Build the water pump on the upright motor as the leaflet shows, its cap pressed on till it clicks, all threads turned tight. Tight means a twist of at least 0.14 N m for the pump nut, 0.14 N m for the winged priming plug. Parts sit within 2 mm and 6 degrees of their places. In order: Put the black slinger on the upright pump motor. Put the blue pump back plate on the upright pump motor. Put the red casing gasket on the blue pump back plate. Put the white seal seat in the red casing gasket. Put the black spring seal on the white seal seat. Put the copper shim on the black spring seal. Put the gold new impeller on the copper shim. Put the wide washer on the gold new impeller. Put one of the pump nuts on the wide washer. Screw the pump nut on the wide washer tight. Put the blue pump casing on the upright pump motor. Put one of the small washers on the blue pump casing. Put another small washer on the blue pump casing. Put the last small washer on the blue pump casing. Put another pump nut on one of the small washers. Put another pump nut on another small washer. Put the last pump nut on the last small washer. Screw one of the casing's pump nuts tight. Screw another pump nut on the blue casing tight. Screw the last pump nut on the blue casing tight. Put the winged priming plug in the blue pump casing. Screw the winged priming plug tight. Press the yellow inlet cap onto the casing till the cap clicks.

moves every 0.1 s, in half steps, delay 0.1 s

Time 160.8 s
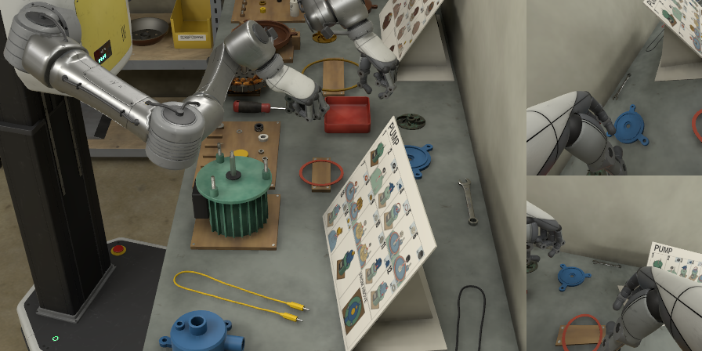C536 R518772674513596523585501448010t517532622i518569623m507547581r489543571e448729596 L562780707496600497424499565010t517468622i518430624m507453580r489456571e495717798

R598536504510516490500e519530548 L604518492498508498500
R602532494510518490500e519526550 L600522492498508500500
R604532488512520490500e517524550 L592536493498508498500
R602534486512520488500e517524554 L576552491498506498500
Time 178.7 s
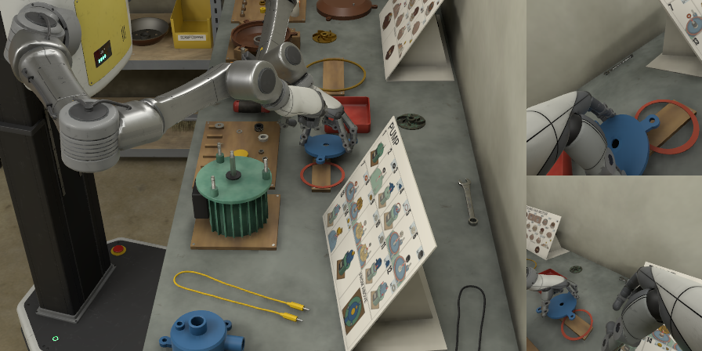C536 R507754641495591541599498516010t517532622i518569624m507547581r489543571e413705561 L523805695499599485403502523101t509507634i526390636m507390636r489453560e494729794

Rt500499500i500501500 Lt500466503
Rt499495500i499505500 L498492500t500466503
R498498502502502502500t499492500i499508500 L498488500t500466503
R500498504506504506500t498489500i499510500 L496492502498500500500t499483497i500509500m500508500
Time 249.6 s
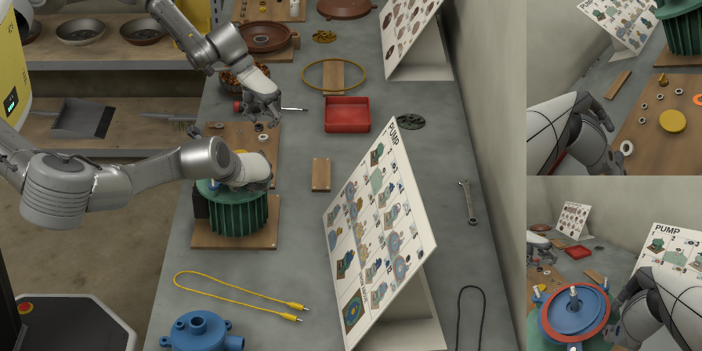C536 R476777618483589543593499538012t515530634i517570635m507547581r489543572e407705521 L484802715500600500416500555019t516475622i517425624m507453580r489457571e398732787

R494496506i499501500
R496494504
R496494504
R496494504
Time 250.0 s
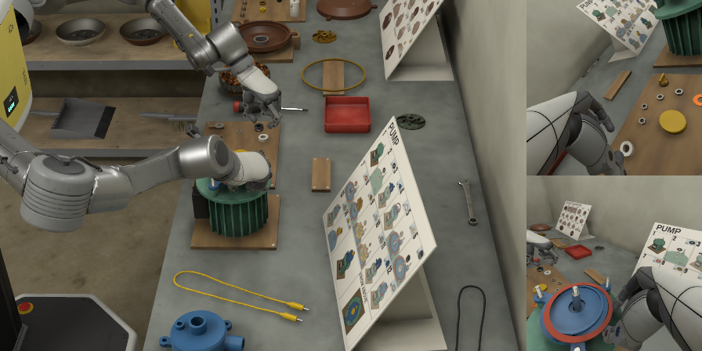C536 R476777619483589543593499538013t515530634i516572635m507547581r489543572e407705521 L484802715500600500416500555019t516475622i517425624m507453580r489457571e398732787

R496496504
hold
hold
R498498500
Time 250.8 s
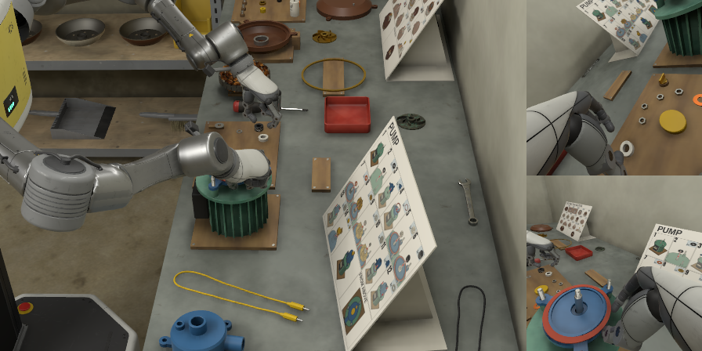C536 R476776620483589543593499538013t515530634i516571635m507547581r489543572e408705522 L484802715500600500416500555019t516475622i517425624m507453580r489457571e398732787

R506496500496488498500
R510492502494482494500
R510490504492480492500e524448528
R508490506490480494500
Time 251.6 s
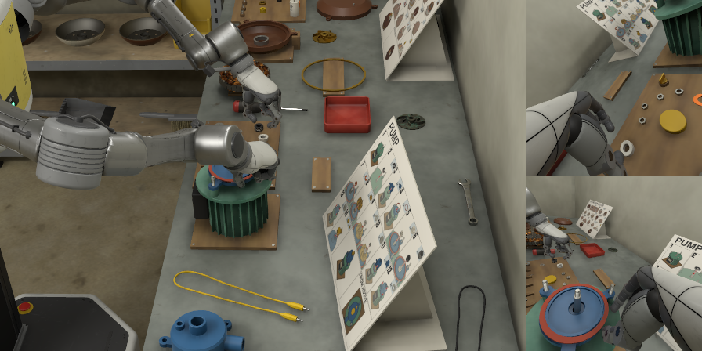C536 R479775621481593532583498555013t515530634i516571635m507547581r489543572e414692529 L484802715500600500416500555019t516475622i517425624m507453580r489457571e398732787

R492498502
hold
R494498502
R494500502
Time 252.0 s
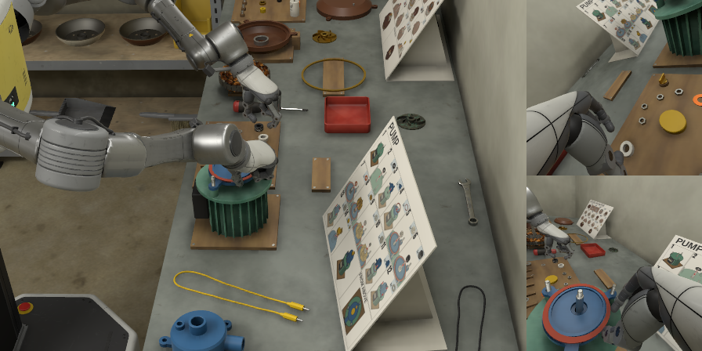C536 R478774622481593532583498555013t515530634i516571635m507547581r489543572e414693529 L484802715500600500416500555019t516475622i517425624m507453580r489457571e398732787

R496500500
R500500498500498500500
R502498496
R504498496500498500500
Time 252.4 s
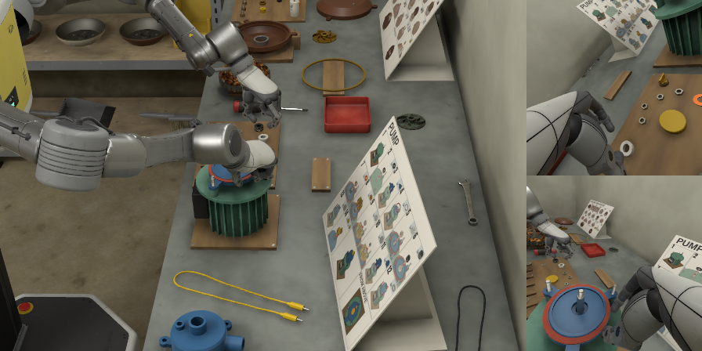C536 R478775621481593532583498556013t515530634i516571635m507547581r489543572e414692529 L484802715500600500416500555019t516475622i517425624m507453580r489457571e398732787

R504498496500498500500
R502498496500498500500
R498498498
hold
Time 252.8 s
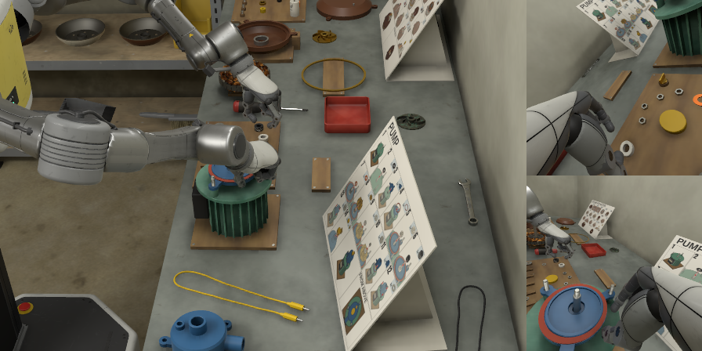C536 R479775621480593532582498557013t515530634i516571635m507547581r489543572e415690530 L484802715500600500416500555019t516475622i517425624m507453580r489457571e398732787

hold
L498510498
L498524498
L498534498e506516490
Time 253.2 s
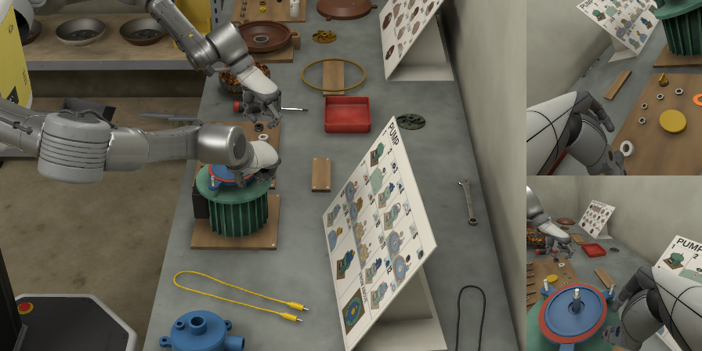C536 R479774621480593532582498557013t515530634i516571635m507547581r489543572e415690530 L484804715500600500416500555019t516475622i517425624m507453580r489457571e398734786

L498536500
L498530500
L496522498
L498510500
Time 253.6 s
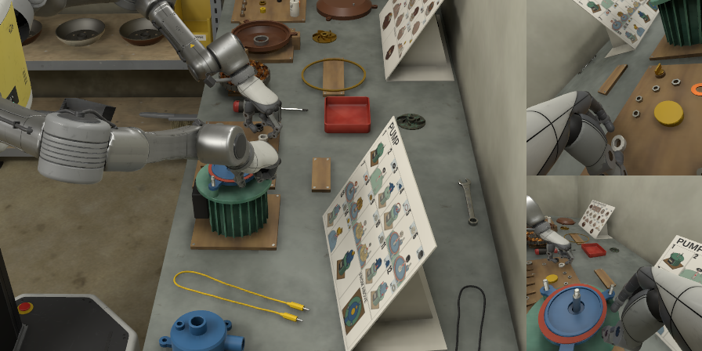C536 R479775621480593532582498557013t515530634i516571635m507547581r489543572e415690530 L484811715500600500416500555019t516475622i517425624m507453580r489457571e398737785

hold
hold
Lt500498500i500502500
Lt501495500i501506500
Lt501495500
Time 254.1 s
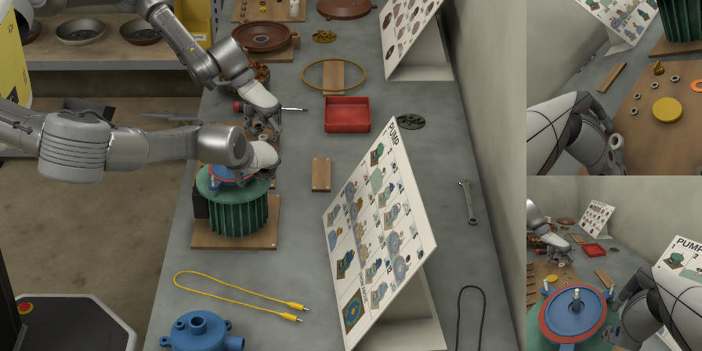C536 R479774621480593532582498557013t515530634i516571635m507547581r489543572e415690530 L484812715500600500416500555018t516474622i517426624m507453580r489457571e398737785

Lt501495500i501506500
Lt501495500i501506500
Lt501495500i500506500
Lt500498500i500502499
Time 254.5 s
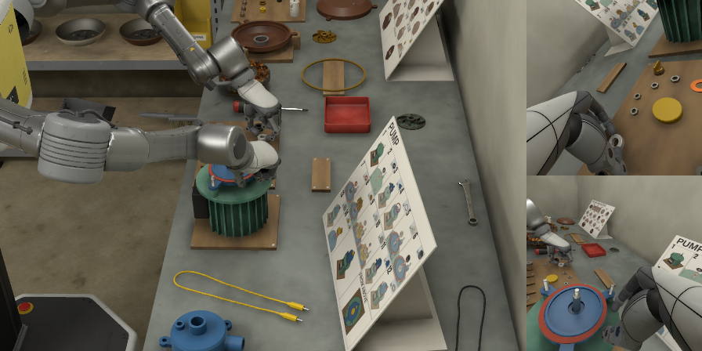C536 R479774621480593532582498557013t515530634i516571635m507547581r489543572e415690530 L484812715500600500416500555009t517469623i519432625m507453580r489457571e398737785

Lt500496498i500504497m500500498r500500498
Lt500495498i501505497m500500496r500500497
Lt500494498i501506498r500500497
Lm500500497r500500497
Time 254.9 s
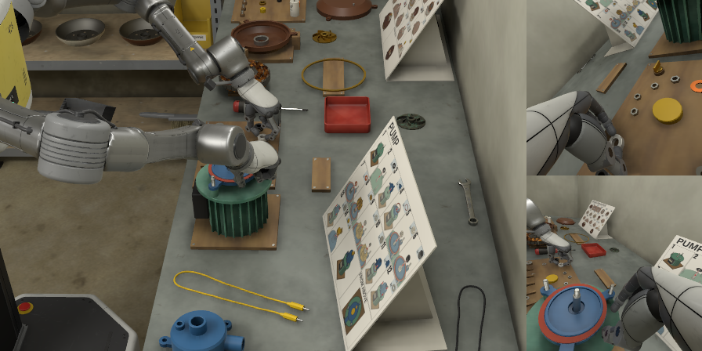C536 R479774621480593532582498557013t515530634i516571635m507547581r489543572e415690530 L484811715500600500416500555008t517468622i518433623m507453576r489457568e398737785

Lt500495499i500505499m500500497r500500497
Lt500495499i500504499m500500497r500500497
R498496498 Lt500494499i501505499m500500497r500499498
R500488492 L498492500t500494498i501505498m500499497r500499498
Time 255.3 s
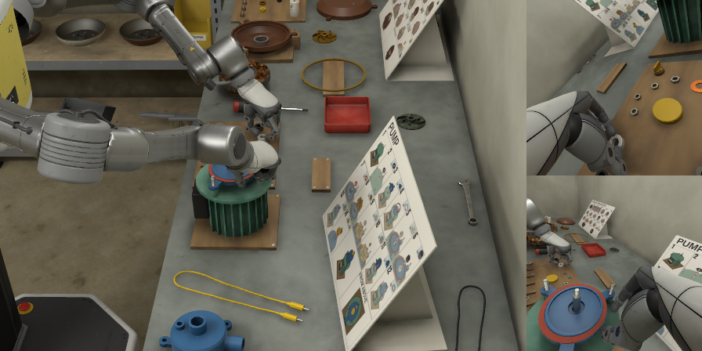C536 R479774621480593532582498557013t515530634i516571635m507547581r489543572e415690530 L484811715500600500416500555008t517468622i518433624m507453573r489456565e398737785

R504478482 L498486500t500494498r500499498
R506466472 L498480498t500495499r500499498
R501462462 L498476498t500496499i500503498r500499500
R491466448494498496500e474476478 L498466496t500496499m500500501r500500501
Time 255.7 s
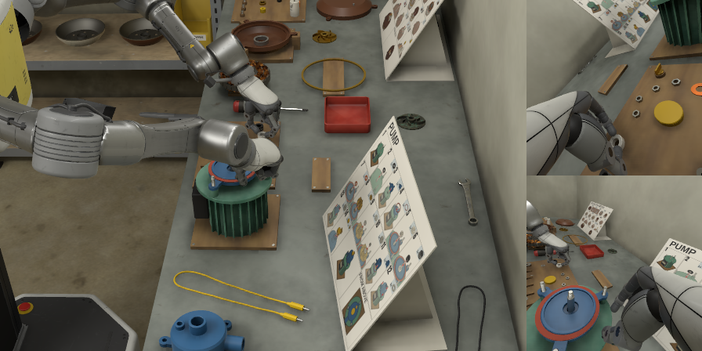C536 R480768614481593531582498557013t515530634i516571635m507547581r489543572e412686528 L484807715500600500416500555009t517468623i518433624m507452571r489455563e398735786

R481472436488496492500e466474473 L498456492t500496499m500500502r500500502
R471478424484494490500e453478463 L494448474t500496499
R463480413482494490500e445480459 L489442454
R459480409484492490500e437478457 L487432432
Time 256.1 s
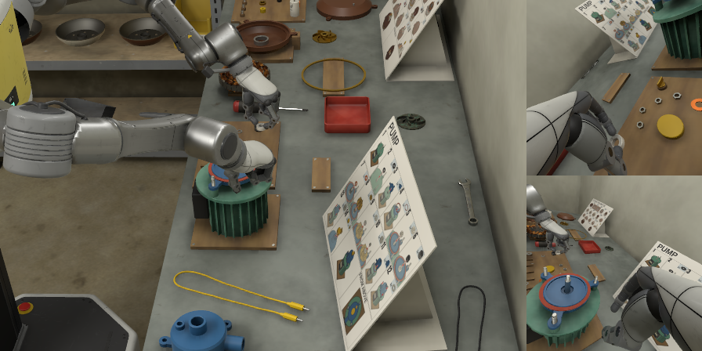C536 R475763596487597520580498560013t515530634i516571635m507547581r489543572e401680520 L482796708500600500416500555009t517468622i518433624m507452573r489455565e400731786

R460480407484492488500e433478459 L485426420
R461480409482494488500 L485422414
R461480409482494490500 L483422414t500496499i501504499
R461482411484494490500 L483422416t500495499i501505499
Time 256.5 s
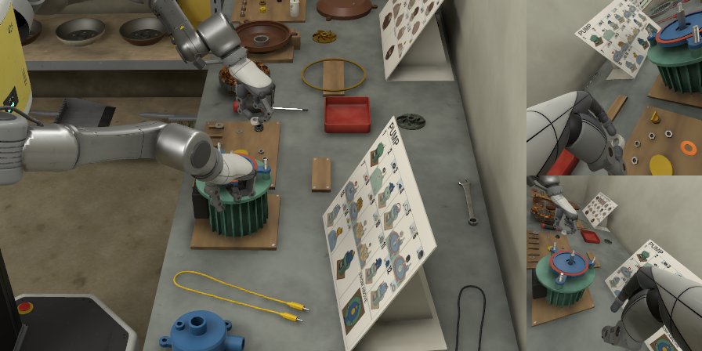C536 R468760579494599509577499564013t515530634i516571635m507547581r489543572e385676511 L480782693500600500416500555009t517467622i518433624m507452573r489455565e408729780

R465482417484494490500 L483422416t500495498m500500499r500500499
R471486438488496492500 L483422414t500494498i501506498m500500498r500500498
R481490460492496494500 L483424412t500494498e559472443
R490496482 L483436408t500495498m500500498
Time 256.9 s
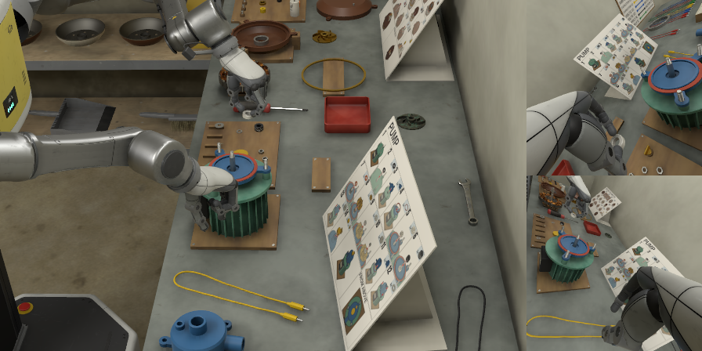C536 R463757565500600501575499566013t515530634i516571635m507547581r489543572e373675506 L476766674500600500416501555008t517467622i518433624m507452571r489455563e419724770

L480452400t500495498r500499499
L480472394
L480488390
L478500390t500495499i501505498
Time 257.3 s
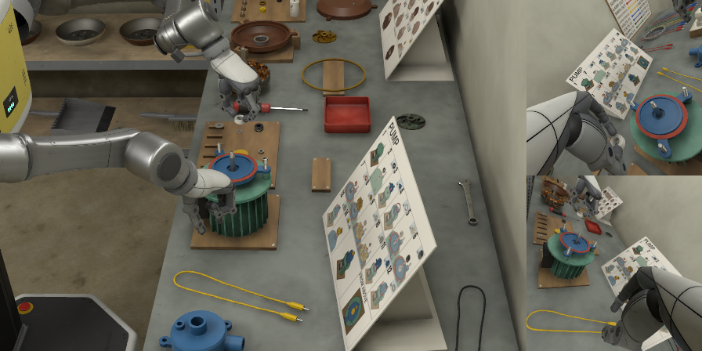C536 R463757564500600500575500567013t515530634i516571635m507547581r489543572e372675505 L473760652500600500416500555008t517467622i519433624m507452570r489454562e431724752

L478502396t500496499i501504498m500500501r500501501e538510405
R498498502 L481502420t500497499i500504498m500500502r500501502e527504426
L487500448t500496499m500500503
L494500478t500496499r500501502
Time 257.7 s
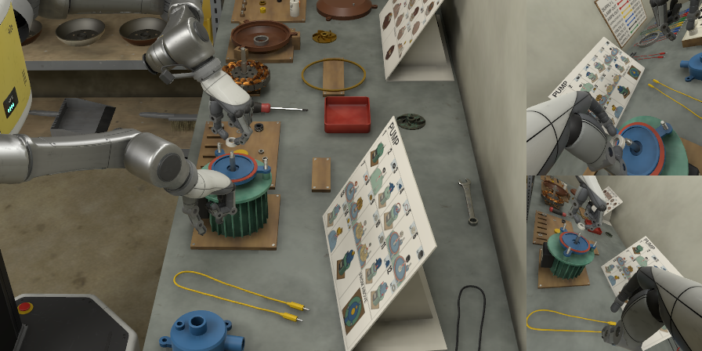C536 R463757563500600500575500567013t515530634i516571635m507547581r489543572e372675506 L469761633500600500416500555008t517468622i518433624m507452572r489455564e437725736

L496500496
hold
hold
hold
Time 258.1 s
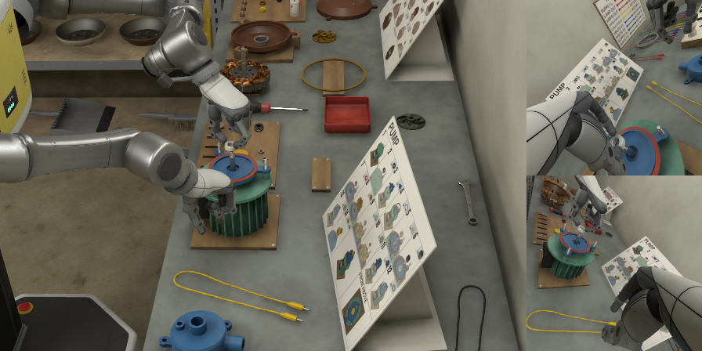C536 R463757564500600500575500567013t515530634i516571635m507547581r489543572e373675506 L469761633500600500416500555008t517468622i518433624m507452573r489456565e438726735

hold
L498498504
R498496504 L498498506
hold
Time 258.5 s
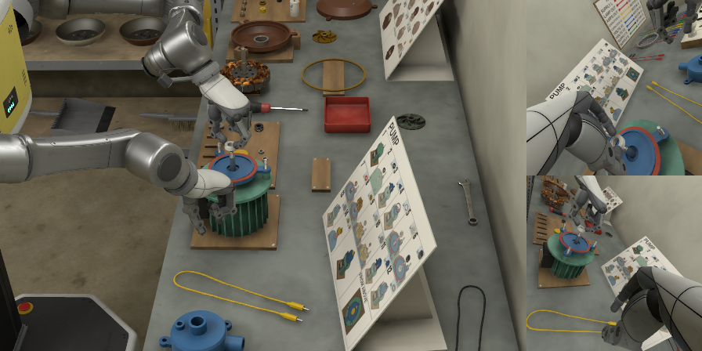C536 R463757564500600500575500567013t515530634i516571635m507547581r489543572e372675506 L469761634500600500416500555008t517468622i518433624m507452573r489456565e437726736

hold
hold
L498504502492500492500
L500512504486500486500
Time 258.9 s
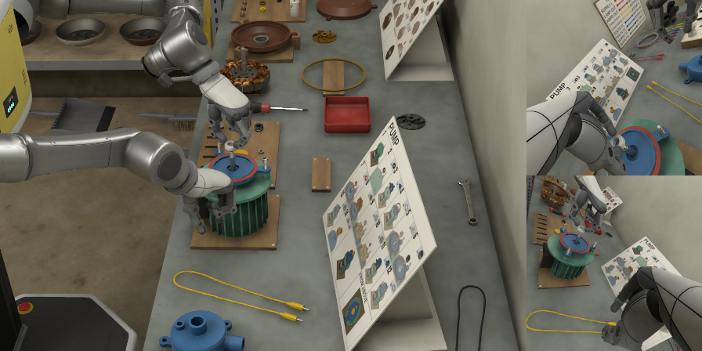C536 R463757564500600500575500567013t515530634i516571635m507547581r489543572e373675506 L469762633504600496416505555008t517468622i518433624m507452573r489456565e437727737

L498522506488500488500
L498528504t500496499m500500501
L498528500t500496499
L498530500498500498500t500496499
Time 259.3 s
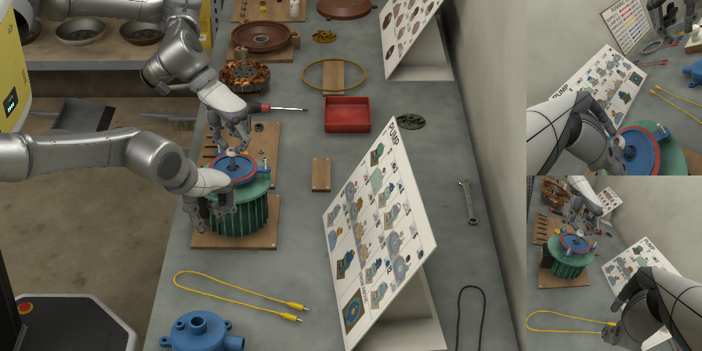C536 R463757564500600500575500567013t515530634i516571635m507547581r489543572e373675506 L470767634507599493417510554008t517468622i518433624m507452573r489456565e434734739

L496536502t500496499
L498542504t500496499
L498534502t499496499
L498522502t499497499i500503499
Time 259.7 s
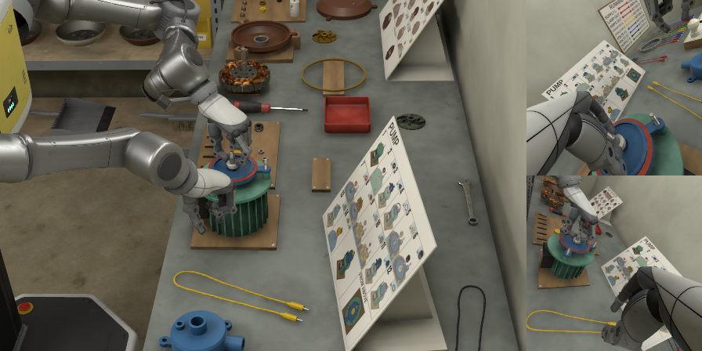C536 R463757564500600500575500567013t515530634i516571635m507547581r489543572e373675506 L470775634508599492417511554008t517467622i518433624m507452574r489456565e432740740

L498510502t500499500i500501500
Lt500499500i500499501
R498500502 Lt500501500
Li500498500
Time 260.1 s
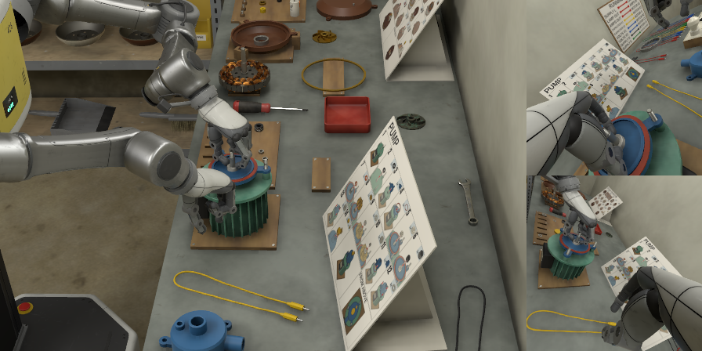C536 R463757564500600500575500567013t515530634i516571635m507547581r489543572e373675506 L470776634508599492417511554009t517468622i518433624m507452574r489456565e431740740

L498504502t500502500
Lt499503500i499496500
Lt499507500i499492500m500500502r500500502
Lt499508501m500501504r500501504
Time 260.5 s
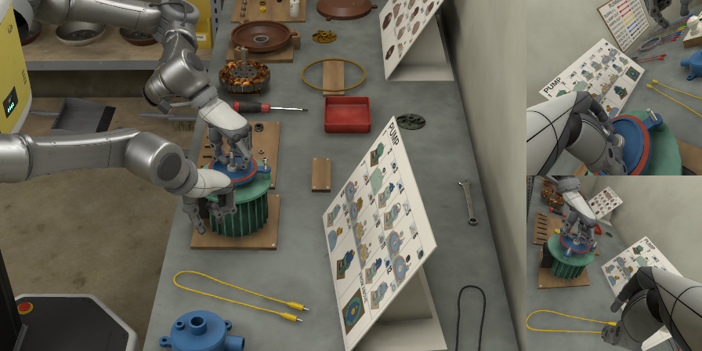C536 R463757564500600500575500567013t515530634i516571635m507547581r489543572e373675506 L470776634508599492417511554013t516470621i518429624m507452574r489456565e431741740

Lt499508501i500496500m500501505r500501505
hold
Lt499506501i500501500m499500503r500500502
Lr500500501
Lm500499503r500500501
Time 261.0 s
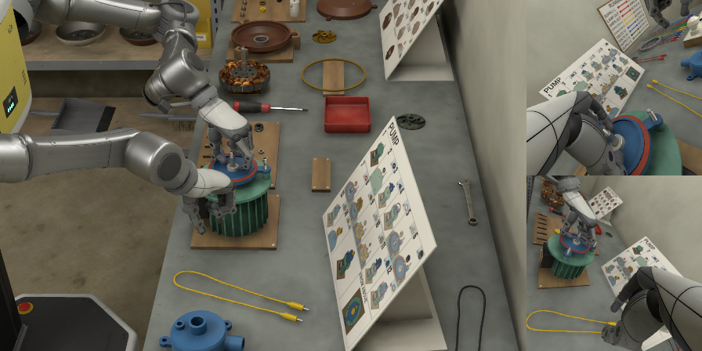C536 R463757564500600500575500567013t515530634i516571635m507547581r489543572e373675506 L470776634508599492417511554021t515476621i517425624m507453580r489457571e431740740

hold
L496500502t500502502m500499502
L496486502
L498466500e512472498
L498442500t500499500
L498430506t501496499m500500499
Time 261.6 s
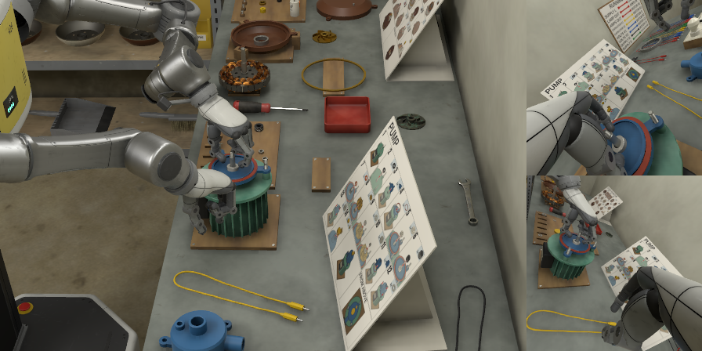C536 R463757564500600500575500567013t515530634i516571635m507547581r489543572e373675506 L470770634508599492417511554022t515478623i517425624m506453581r489457571e433736740

L500436528
L505452552502502502500
L509472584
L512488604502500504500t500499500
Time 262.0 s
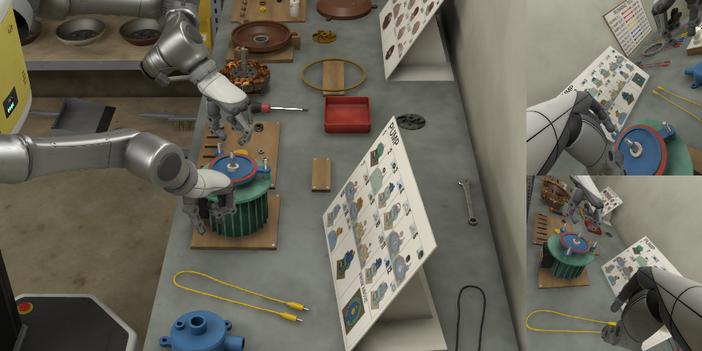C536 R463757564500600500575500567013t515530634i516571635m507547581r489543572e373675506 L471760641508599493417510555019t516474622i517425624m507453580r489457571e432728749

L512500614e455476593
L512506614502500502500
L512520610502500502500
L512534606504500504500
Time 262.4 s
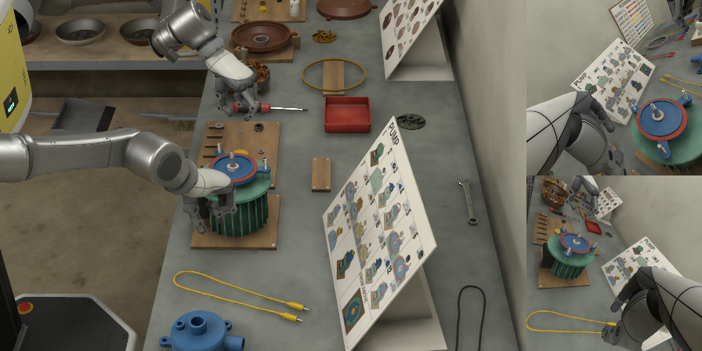C536 R463757564500600500575500567013t515530634i516571635m507547581r489543572e372675506 L474761667506600494417508555018t516473622i517425624m507453580r489457571e421725768

L512548602
L512558598504500504500
L510564594
L509564592502500502500
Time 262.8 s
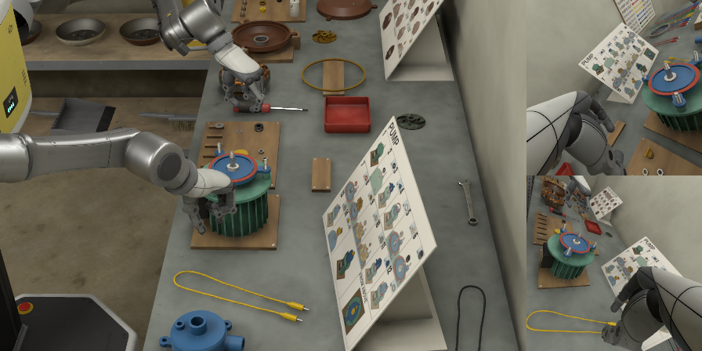C536 R463757564500600500575500567013t515530634i516571635m507547581r489543572e372675506 L476773688503600496417505555018t516473622i517425624m507453580r489457571e409725781

L510564594502498502500e453498539
L509564592502498502500
L509564592502500502500
L509564592504500502500
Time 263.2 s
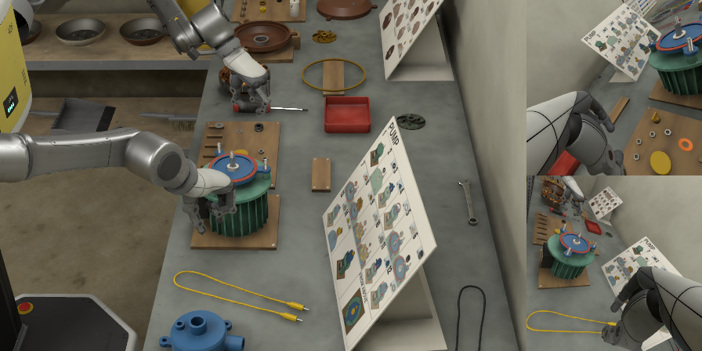C536 R463757564500600500575500567013t515530634i516571635m507547581r489543572e372676506 L478785705502600497416503555018t516473622i517425624m507453580r489457571e399725789

L509562592
L509560586502500502500
L507544568502500502500
L503528544
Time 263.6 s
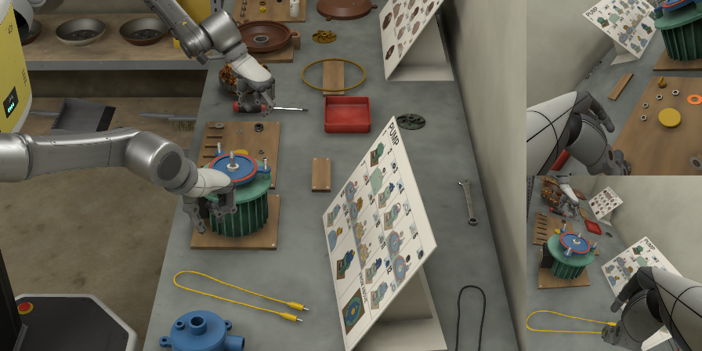C536 R463757564500600500575500567013t515530634i516571635m507547581r489543572e373676506 L481798723500600499417500555018t516473622i517425624m507453580r489457571e393724792

L500514520
hold
L498498500
hold
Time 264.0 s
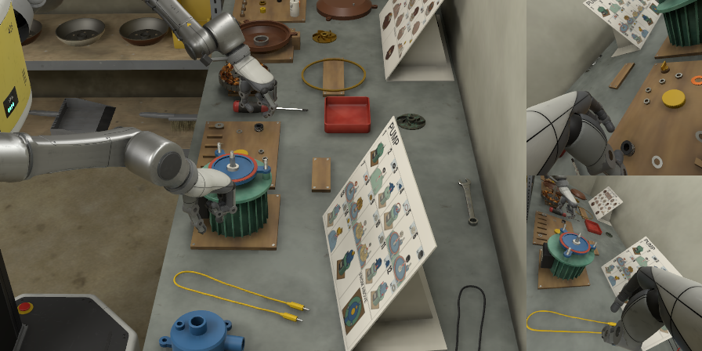C536 R463757564500600500575500567013t515530634i516571635m507547581r489543572e373676506 L481801727500600500417500555018t516473622i517425624m507453580r489457571e393725792

hold
hold
L498498498
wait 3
L498512498
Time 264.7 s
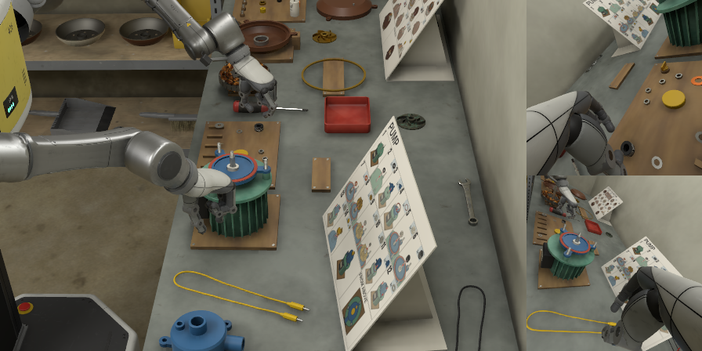C536 R463757564500600500575500567013t515530634i516571635m507547581r489543572e373676506 L481801727500600500417500555018t516473622i517425624m507453580r489457571e393725792

L498526498
L498534498
L498536498
L498530500
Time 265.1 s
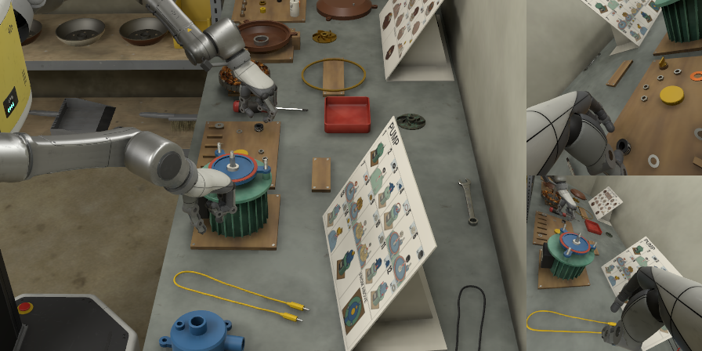C536 R463757564500600500575500567013t515530634i516571635m507547581r489543572e373676506 L481807727500600500417500555018t516473622i517425624m507453580r489457571e393729791

L496522498
L496512500
hold
L500498500
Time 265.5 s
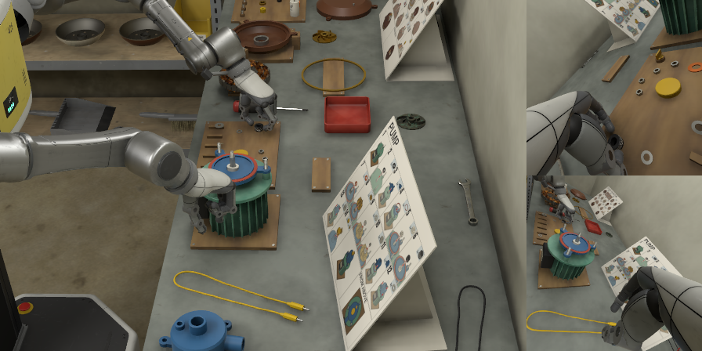C536 R463757564500600500575500567013t515530634i516571635m507547581r489543572e373676506 L481811727500600500417500555018t516473622i517425624m507453580r489457571e393732790

Lt500498500i500502500
Lt501495500i501505500
Lt501495500
Lt501495500i501505500
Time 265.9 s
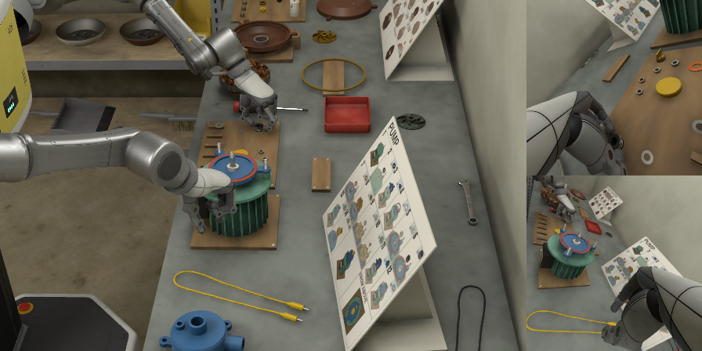C536 R463757564500600500575500567013t515530634i516571635m507547581r489543572e373676506 L481811726500600500417500555012t516469622i518429624m507453580r489457571e393732790

Lt501495500i500505500
Lt501495500i500505500
Lt500498499i500502499
Lt500495498i501505497m500500497r500500498
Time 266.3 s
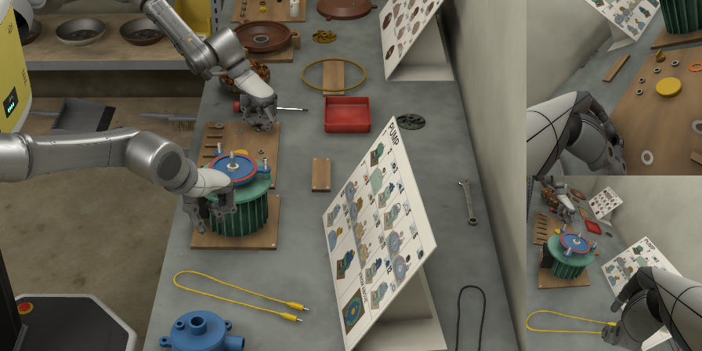C536 R463757564500600500575500567013t515530634i516571635m507547581r489543572e373676506 L481811726500600500417500555008t517467623i518431625m507453580r489457571e393732790

Lt500493497i501507496r500500497
Lt500493498m500500496r500500497
Lt501492498i501507498m500500497r500500497
Lt500492498m500500497r500500497
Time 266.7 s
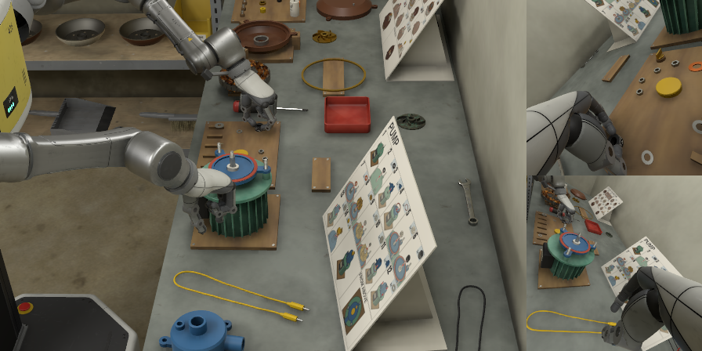C536 R463757564500600500575500567013t515530634i516571635m507547581r489543572e373676506 L481811726500600500417500555008t517466622i518432623m507453576r489457568e393732790

Lt500492498m500500497r500500497
L498496500t500492498i501508497m500500497r500499497
L498490500t500492498m500500497r500499497
L498484500t500492498m500500497r500499497
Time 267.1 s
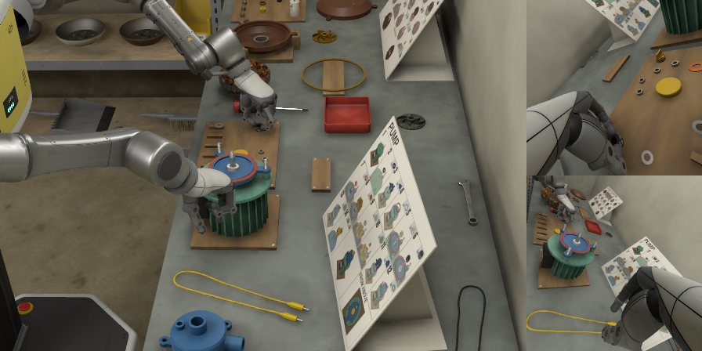C536 R463757564500600500575500567013t515530634i516571635m507547581r489543572e373676506 L481810726500600500417500555007t517466623i518433623m507453572r489456564e393731791

L498482500t500493498i501505498m500500497r500499497
L498478500t500496498i501503499m500499497
L498470498t500497498i500502499m500499500r500499500e506478502
L498460494t500496498m500500502r500500502e508472502
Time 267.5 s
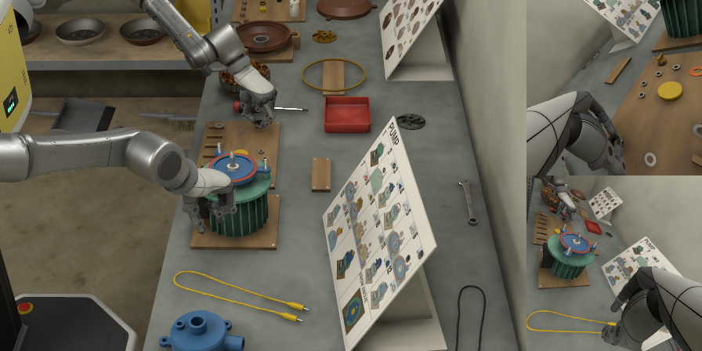C536 R463757564500600500575500567013t515530634i516571635m507547581r489543572e373675506 L481806726500600500417500555008t517466622i519433623m507452569r489455561e393728791

L496454478t500496499
L491450456t500496499r500500502
L489444432
L489436416t500496499i501504499m500500501
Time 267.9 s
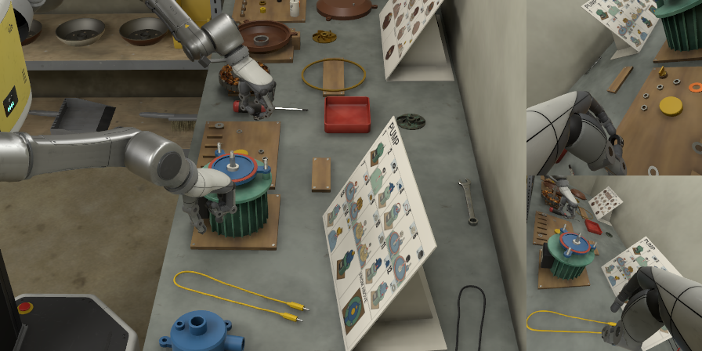C536 R463757564500600500575500567013t515530634i516571635m507547581r489543572e373675506 L480797720500600500416500555008t517466622i518432623m507452571r489455563e395725791

L487434410t500495499m501500500r500500499
L487432408t500494498i501505498m500500499
L487432408t500493498i501505498m500499497r500499498
L487432408t500492497i501506498r500499498
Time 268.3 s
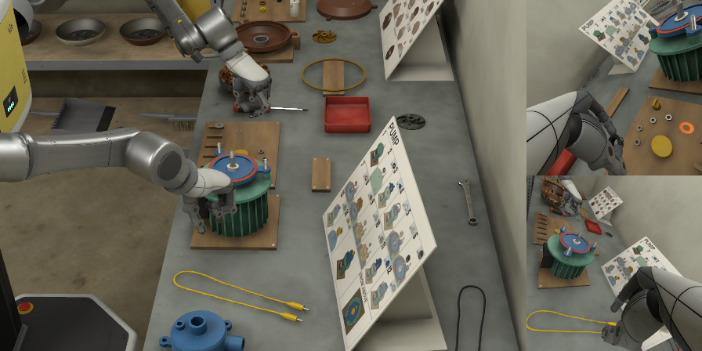C536 R463757564500600500575500567013t515530634i516571635m507547581r489543572e373675506 L478784701500600500416500555007t517466623i519433623m507452571r489455563e404725785

L487432410t500492497i501507498e559488453
L487432410t500492497m500500499e561484449
L487434410t500492497e561486443
L487438408t500492497r500500499e563488433
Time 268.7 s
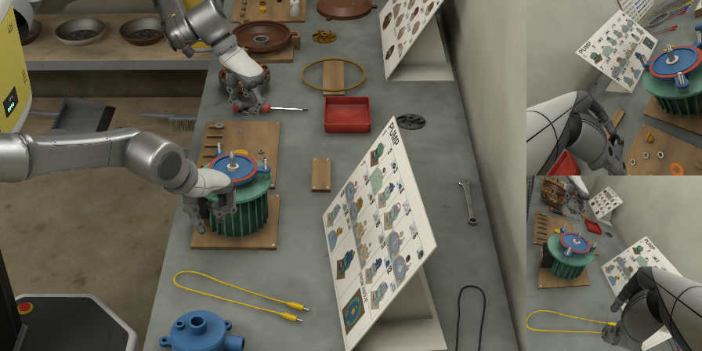C536 R463757564500600500575500567013t515530634i516571635m507547581r489543572e373675506 L475768679500600500416500555008t517466622i519433624m507451568r489454561e416722775

L486448402t500492497e563490427
L484460396t500492497
L484478394t500492497
L484492392t500493498i501505498
